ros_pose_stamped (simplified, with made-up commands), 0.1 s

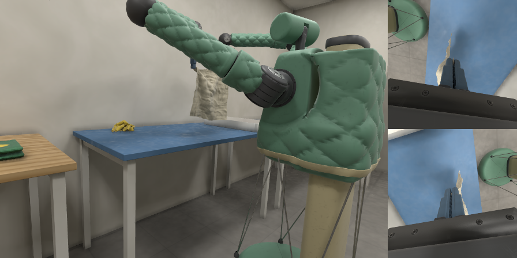R 618 -190 1223, 0 -13 -99, -100 0 0, 2. L 616 118 1222, 0 -1 -100, 100 0 0, 2. Base. Camera -353 1018 1040, 72 -68 -14, -69 -73 4
right_pose: {position: {x: 0.6184, y: -0.1902, z: 1.2230}, orientation: {x: 0.707, y: -0.705, z: 0.046, w: 0.048}}
right_gripper: {position: 0.0018}
left_pose: {position: {x: 0.6158, y: 0.1184, z: 1.2222}, orientation: {x: 0.706, y: 0.708, z: -0.006, w: 0.004}}
left_gripper: {position: 0.0022}
base: {forward: 0.0000, left: 0.0000, turn_left: 0.000}

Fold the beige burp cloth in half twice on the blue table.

right_pose: {position: {x: 0.6187, y: -0.1903, z: 1.2228}, orientation: {x: 0.707, y: -0.704, z: 0.047, w: 0.049}}
right_gripper: {position: 0.0024}
left_pose: {position: {x: 0.6160, y: 0.1203, z: 1.2226}, orientation: {x: 0.707, y: 0.707, z: -0.005, w: 0.003}}
left_gripper: {position: 0.0020}
base: {forward: -0.0001, left: -0.0433, turn_left: 0.001}
